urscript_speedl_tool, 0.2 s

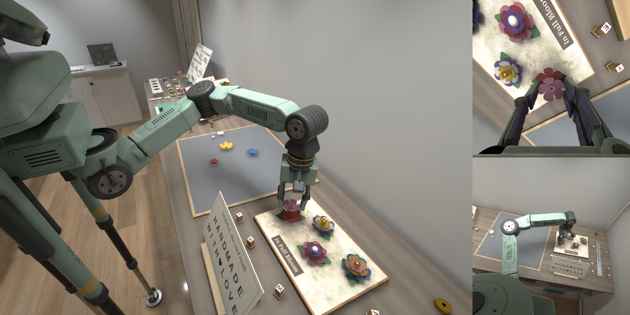R 139 465 422, -1 100 1, -97 -1 23, 45. Base. Camera 1406, -2 58 81, 100 4 0

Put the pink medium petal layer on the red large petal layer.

speedl(in_tool([0.008, -0.009, 0.017, 0.02, 0.02, 0.05]), a=5)
rq_move(159)
set_base([0.000, 0.000, 0.00])
